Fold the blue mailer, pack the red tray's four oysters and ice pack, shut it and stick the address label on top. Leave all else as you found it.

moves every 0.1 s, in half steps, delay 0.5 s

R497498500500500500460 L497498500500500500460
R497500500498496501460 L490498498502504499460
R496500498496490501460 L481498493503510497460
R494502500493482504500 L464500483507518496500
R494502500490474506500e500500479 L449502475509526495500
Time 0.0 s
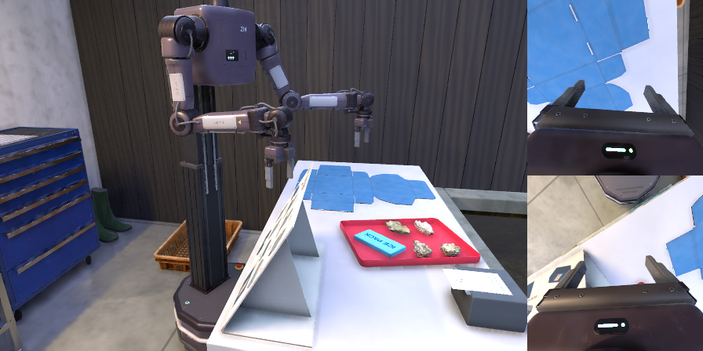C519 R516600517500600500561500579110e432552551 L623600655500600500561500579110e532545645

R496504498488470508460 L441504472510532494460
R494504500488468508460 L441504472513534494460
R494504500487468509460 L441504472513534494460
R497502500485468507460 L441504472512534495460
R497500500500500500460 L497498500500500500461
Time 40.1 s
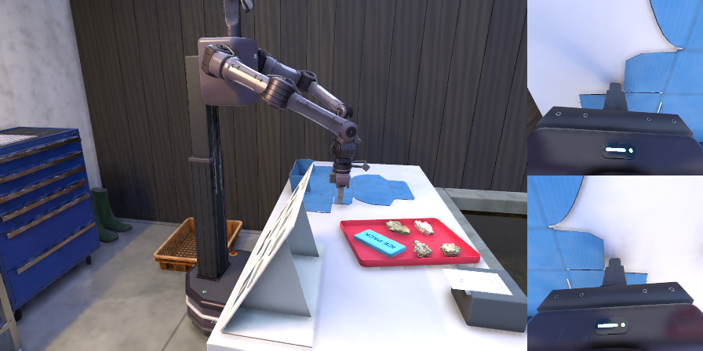C519 R575637554498600501489501401000e514528540 L598637667498600500471500404000e557527714

R501498507499500498500 L495500488499500498500
R500498506498500486500 L498498491495500488500
R498494501498500473500 L498496494492502475500
R497492503497500466500 L498494494490502467500
R497492505497500463500 L495492494488500465500
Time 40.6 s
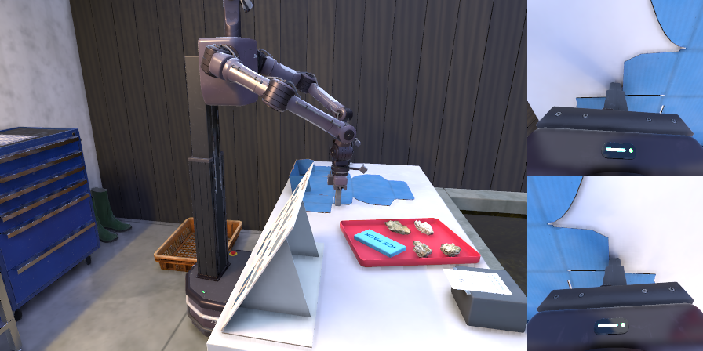C519 R574638557498600500488500401000e514529542 L598638666499600501471500404000e557528712

R498492507497504463500 L496490495488496465500
R499490508497506466500 L496490493488492468500
R499484508497510476500 L495484491490490477500
R499478511500512484500 L495478488494490484500
R503468516 L497468484
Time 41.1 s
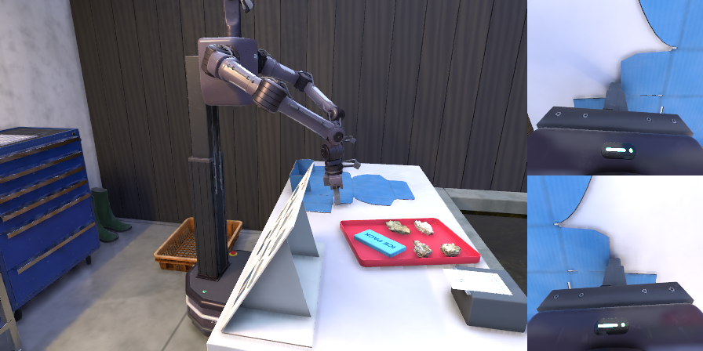C519 R575637556521598497488499401000e503528529 L598637665521598495471501404000e552527724

R503462521 L496460477497498497500
R506456529 L492456470498500501500
R507458539503500503500 L489458462498500504500
R509462550504500507500 L487462451499502508500
R512470556506498510500e543492529 L488470444499502514500e529498457
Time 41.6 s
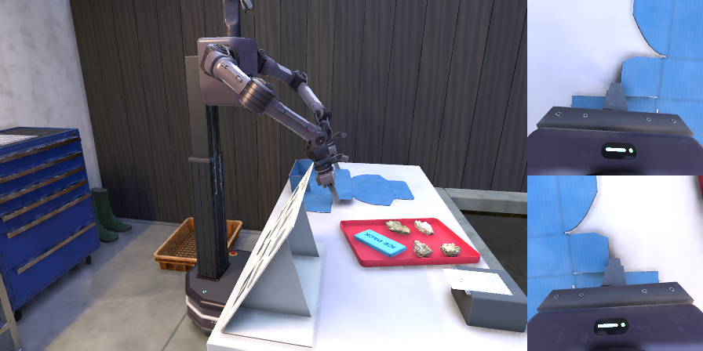C519 R574633558539592491479499402000e496528524 L597633664539592492479501402000e548526730

R516484549513498512500 L494484444493502517500
R522490531516500512500 L507490459490502516500
R519492528518498511500 L508490467488502516500
R518492530521498509500 L504490465485500516500
R514496541525500502500 L495496457479500513500
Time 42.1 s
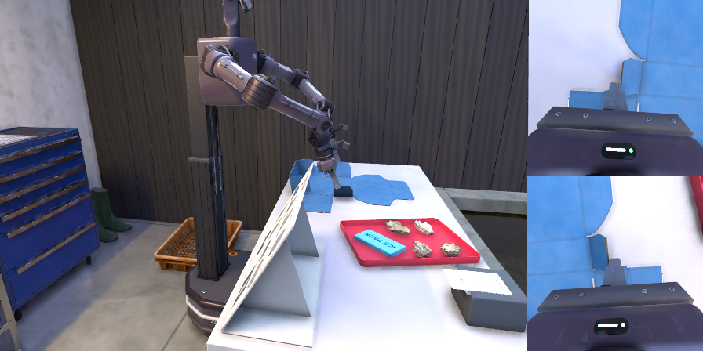C519 R577622568535593493479500402000e502525526 L595622654534594493479500402000e552525726

R513504552529500496500 L488504447472500508500
R510516555529500494500 L486514444471500506500
R509526553526500493500 L488524447473500505500
R507534547515500495500 L488534452
R507540539506500498500 L490540461494500500500
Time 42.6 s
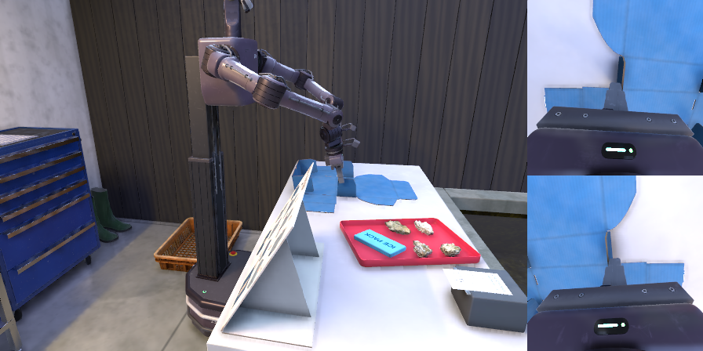C519 R583621577527596511479517404000e506526530 L597621643520596480480484403000e554525721

R504540529 L492542472
R500536518 L493538482
R498522510 L495522491500500500500
hold
hold
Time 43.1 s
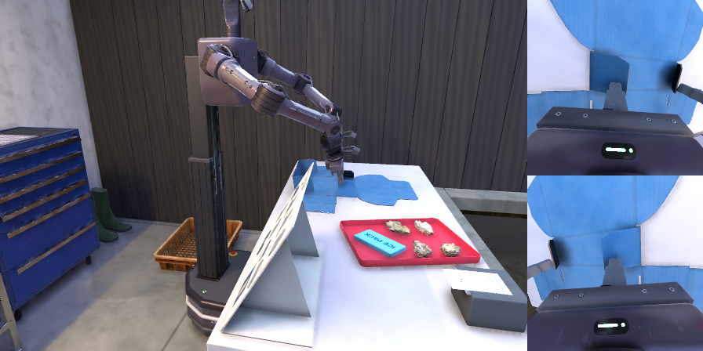C519 R586629591530591527480534408000e506533535 L594628630517591463481466408000e553532717

hold
hold
hold
hold
hold
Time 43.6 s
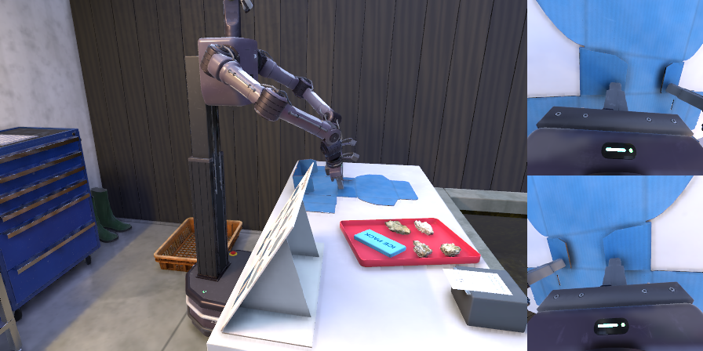C519 R586634593531591528480534408000e507536538 L593634627517591462481466408000e553535714

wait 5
R499496498 L498496501
R496482493 L499482508
R494466484 L500466516
R492452472 L504452529
R490446461498500501500 L507446539502500499500
R487450448489500502500 L510452552511500498500
R486462441480500504500 L511462559521500497500
R486476438474500507500 L511472562527500495500
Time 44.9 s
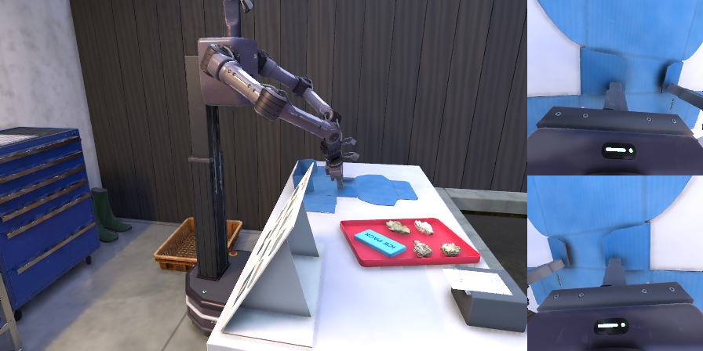C519 R586631592531591527480534408000e506534536 L594631628517591462481466408000e553533717

R486484441473500505500 L511482559526500493500e512476495
R488482452477500504500 L508484546523500496500
R491478465481500506526 L499480535520500496500
R504480486487498509500 L464474510517500496500
R518482503491498513500 L430470489513500494540
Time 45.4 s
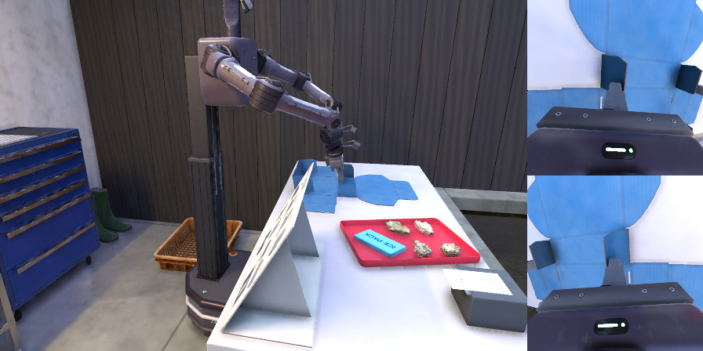C519 R583620579529594518479524405000e504526529 L597619642519594473480476405000e553525724

R523484512493500514500 L417480466509500495540
R523486514495500512500 L421496452506500498540
R519492516497500508500 L426514439503500500540
R512500516498500504500 L434526433503500500540
R506504513 L444542435502500499540
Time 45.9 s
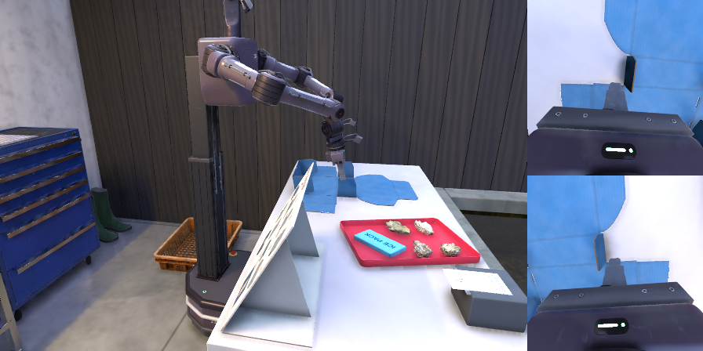C519 R583615570522598501480505402000e510522532 L593614650523597491479496402000e555522723

R504502510 L449556441500500500531
R500500506500500500500 L457568450
R497500503 L465574459
L475566477e492526467
L488550492
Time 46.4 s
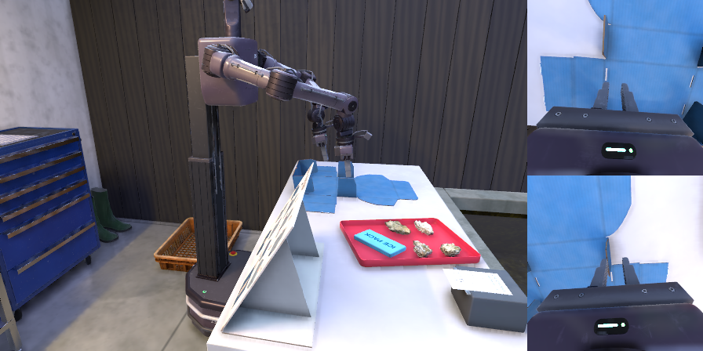C519 R588613574514599497479500402026e517521542 L574616635525597495479500402036e558529708

L496532498
L496518501
L497512503
hold
hold
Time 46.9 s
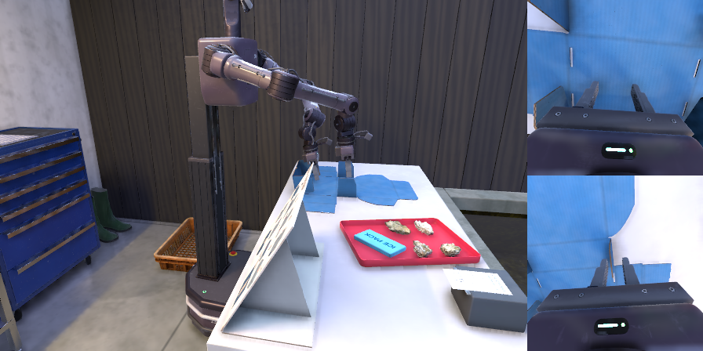C519 R589614575514599497479500402026e518521542 L565635624525597495480500402060e556538697

hold
hold
R500498500
R502498499
hold
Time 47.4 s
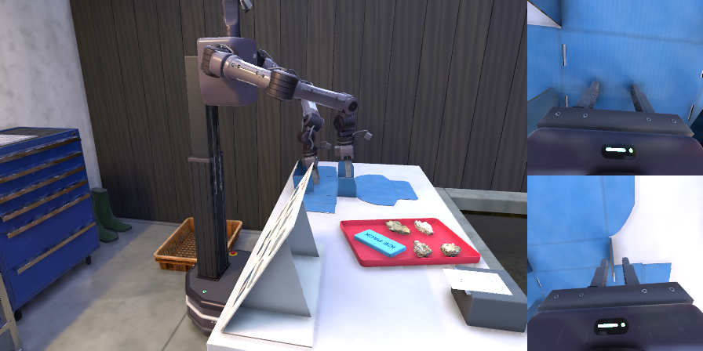C519 R589614575514599497479500402026e518521543 L565637624526596495479500402059e555539697

hold
R498498501
R498500501
R504508502
R513518502
R517530504
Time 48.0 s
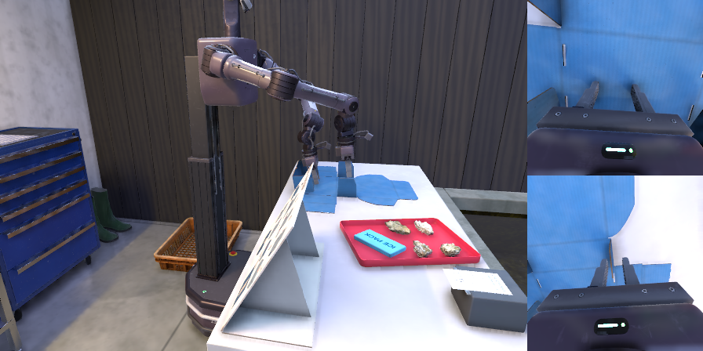C519 R589614575514599497479500402026e518521543 L565637624526597495479500402059e555539697

R515540503
R508538501
R501530502
R498516501
hold
R499500498
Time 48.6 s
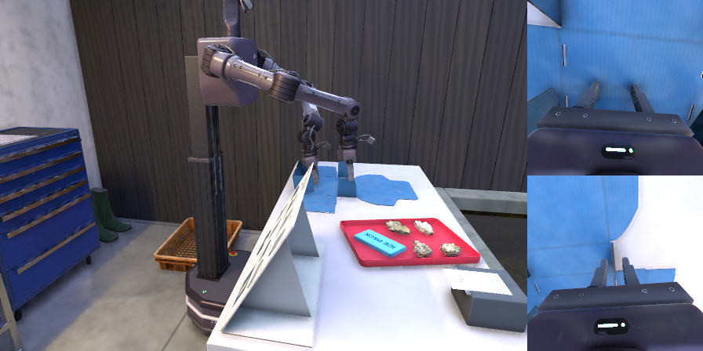C519 R592620575513599497479500402026e521524549 L565637624525597495479500402059e555539697

R499500498500500500493
hold
hold
R497498500500500500493
R497498500500500500493
R499498498500500500494
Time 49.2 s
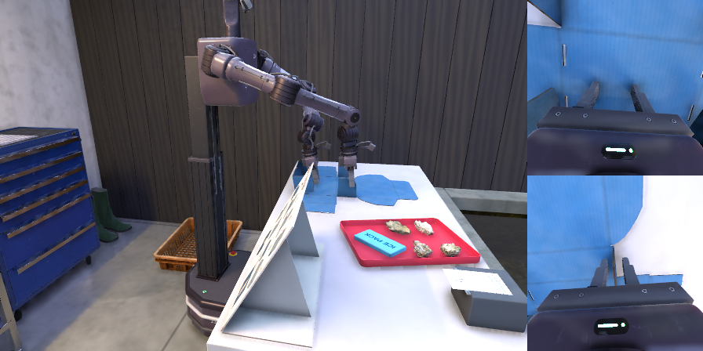C519 R593625576514599497479500402026e521526551 L565637624526597495479500402059e555539697

R499498498500500500495
hold
R498500501500500500497
hold
R497498497
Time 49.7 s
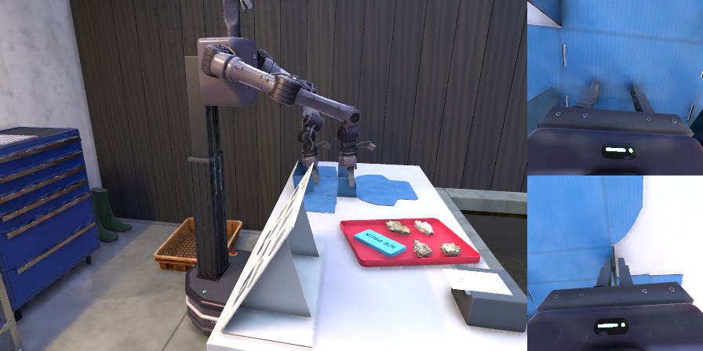C519 R593624575513599497480500402009e521526551 L565637624526597495479500402059e555539697

R493496498499500498500
R489490499499500496500
R481486503499498496500
R474480507499498496500
R465476509498498494500
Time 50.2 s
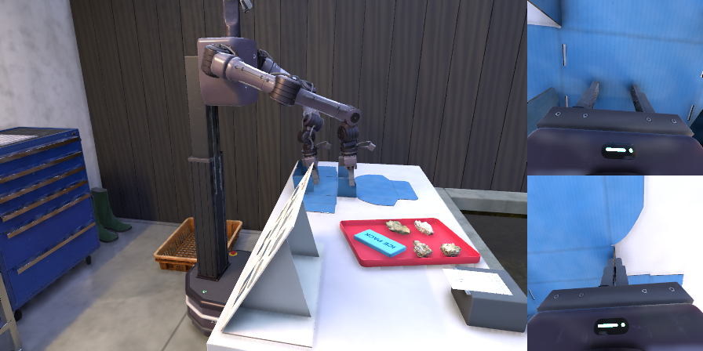C519 R593624576514599498480500402002e521526551 L565637624526597495479500402059e555539697

R461476513499498493500
R455480515499496493500
R449486518499496493500
R446492520501496492500e474496467
R445498522501494492500
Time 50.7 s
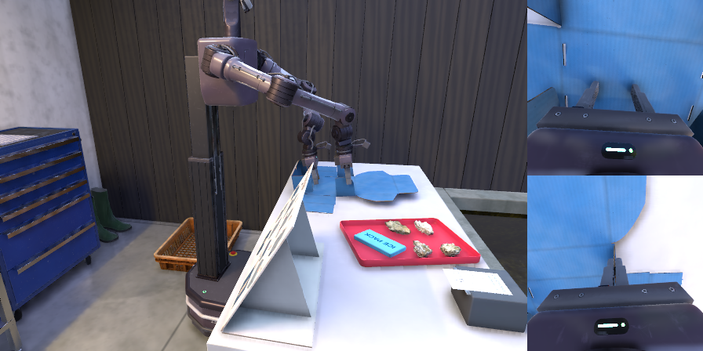C519 R588622576520598495479500402003e516525542 L564637624525597494479500402060e555539697

R445508522499494493500
R446516520499496493500
R449526518499496496500
R453534517500494497500
R459540514499494498500
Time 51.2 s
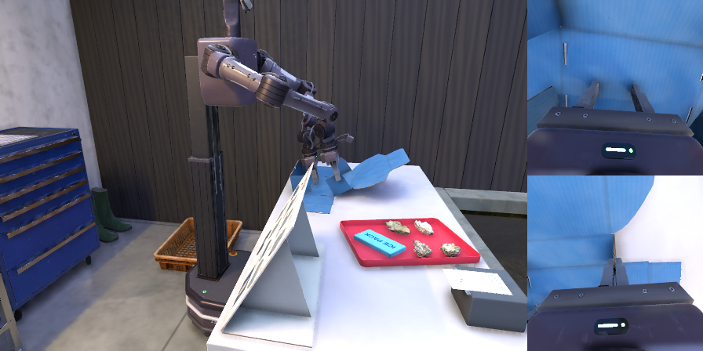C519 R576619578532595493478500402003e508525531 L564637624525597495479500402060e555539697

R468542512500494500500
R477544510500496500500
R485546507
R492544507
R495540504
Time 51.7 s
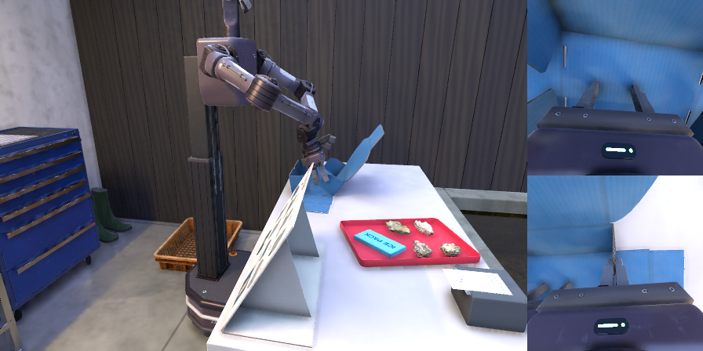C519 R566622581541591491478500402003e501527527 L564637624526596494479500402060e555539697

R497532500
R500520500501498504500
hold
hold
R504512499500500503505 L498494504501502502496
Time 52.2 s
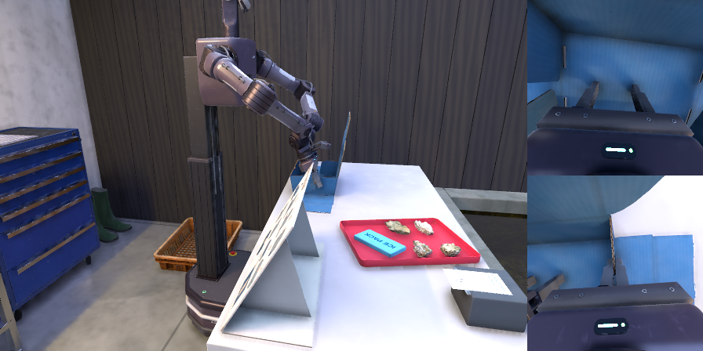C519 R561629582543590491479500402003e500530527 L564637624526596495480500402060e555539697

L498474504
L501436502
L500408503499500498496
L502400506
L506410513500500500496e521450509
